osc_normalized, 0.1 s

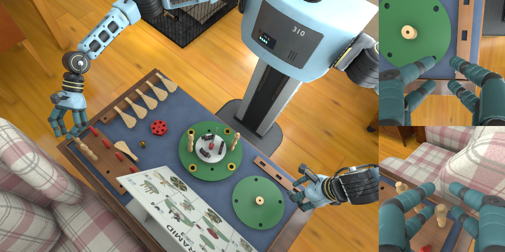R 736 -319 154, 71 41 -57, 50 -87 0, 17, tips 19 -16 131, 19 17 131, -19 20 131, -19 -19 131. L 378 323 114, 5 -24 -97, -100 0 -5, 17, tips 19 17 131, 19 -17 131, -19 -16 131, -19 16 131. Base. Camera 727 169 884, -34 -28 -90, -68 73 3

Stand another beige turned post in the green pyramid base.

[0.000, 0.000, 0.000, 0.000, 0.000, 0.000, 0.90, 0.000, 0.011, 0.000, 0.000, -0.011, 0.000, 0.000, -0.007, 0.000, 0.000, 0.009, 0.000, 0.000, 0.000, 0.000, 0.000, 0.000, 0.000, 0.69, 0.000, 0.000, 0.000, 0.000, 0.000, 0.000, 0.000, 0.000, 0.000, 0.000, 0.000, 0.000, 0.000, 0.000, 0.000]
